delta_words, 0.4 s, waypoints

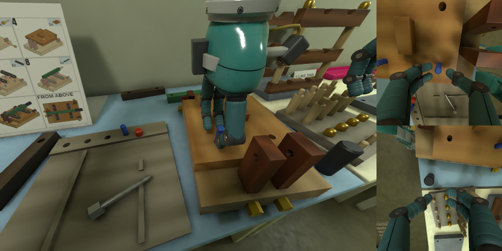R 292 84 176, 0 100 5, -30 -5 95, 27, tips 0 -22 146, 12 22 147, -12 22 146. L 49 145 159, 3 100 7, 13 7 -99, 25, tips 0 22 145, 12 -21 146, -12 -20 147. Base. Head 0 40. Camera 243, 0 64 77, 100 0 0

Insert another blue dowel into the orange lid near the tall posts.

R open 1t500500500i500500500m500500500 L right 2 up 26 away 14 tipnear 2 tipleft 1 open 1t500500500i500500500m500500499 E501500
